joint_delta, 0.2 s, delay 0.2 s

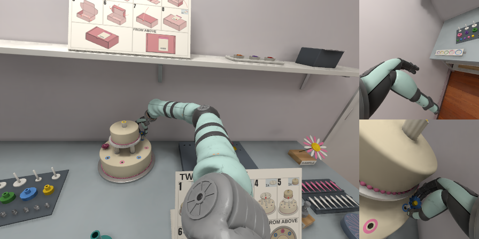R joints 49 87 -61 58 126 -45 -6, 510 -641 139, 0 0 -100, 99 -13 0, 30, tips 13 17 105, 20 59 105, 5 60 105. L joints 15 131 17 98 147 -85 47, 408 364 507, 0 0 -100, -100 0 0, 81, tips 13 10 103, 18 -89 104, 3 -90 105. Torso joints 280. Base. Head -66 27. Camera 77 -85 615, 32 -81 -48, -91 -41 8

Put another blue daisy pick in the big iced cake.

R482476506477501517476485t500503499i500498499m500499500 B500500500 E501500
